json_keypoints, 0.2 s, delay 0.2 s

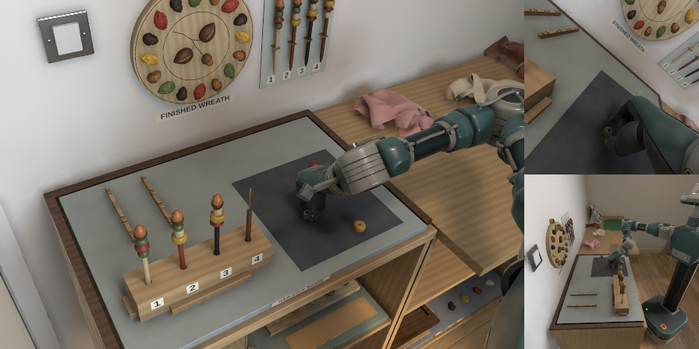R 463 -270 34, 0 -1 -100, 87 -49 0, 4, tips 15 33 124, 16 60 126, 7 44 67, -10 42 60, -21 41 54. Base. Camera 224 427 785, 33 -66 -67, -87 -49 5
{"arm": {"points": [463.0, -269.1, 154.2, 452.3, -263.9, 34.2, 473.1, -275.6, 34.2], "thumb": [15.1, 33.3, 124.2], "index": [15.6, 60.4, 125.6], "middle": [6.6, 44.1, 67.4], "ring": [-10.0, 41.6, 59.8], "little": [-21.2, 40.7, 54.1]}, "base": [0.0, 0.0, 0.000]}

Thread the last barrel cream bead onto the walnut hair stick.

{"arm": {"points": [463.3, -269.1, 153.0, 450.6, -262.9, 33.0, 474.9, -276.4, 33.0], "thumb": [14.9, 30.4, 124.4], "index": [14.6, 63.6, 125.7], "middle": [6.6, 44.1, 67.1], "ring": [-10.2, 41.5, 59.8], "little": [-21.5, 40.5, 53.7]}, "base": [0.0, -0.2, 0.000]}
